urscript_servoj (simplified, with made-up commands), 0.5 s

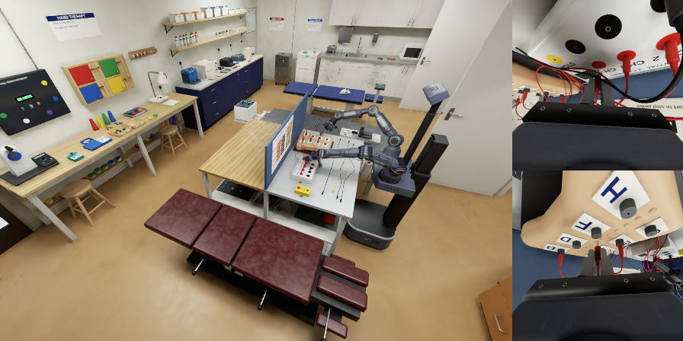R joints 19 51 18 60 5 43 -65, 714 -222 139, 49 49 -72, -71 70 0, 10. L joints 20 55 18 59 2 37 -60, 733 229 107, 53 -44 -72, 64 77 0, 10. Torso joints 523. Base. Camera 474 1802 1270, 34 -69 -64, -90 -43 -2
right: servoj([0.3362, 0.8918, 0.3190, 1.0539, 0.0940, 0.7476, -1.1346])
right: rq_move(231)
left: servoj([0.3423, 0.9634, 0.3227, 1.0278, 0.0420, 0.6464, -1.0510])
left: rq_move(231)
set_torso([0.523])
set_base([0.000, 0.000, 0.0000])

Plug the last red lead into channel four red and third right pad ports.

right: servoj([0.3382, 0.9072, 0.3199, 1.0482, 0.0934, 0.7398, -1.1408])
right: rq_move(255)
left: servoj([0.3489, 0.9756, 0.3259, 1.0274, 0.0419, 0.6369, -1.0603])
left: rq_move(255)
set_base([0.000, 0.000, -0.0001])
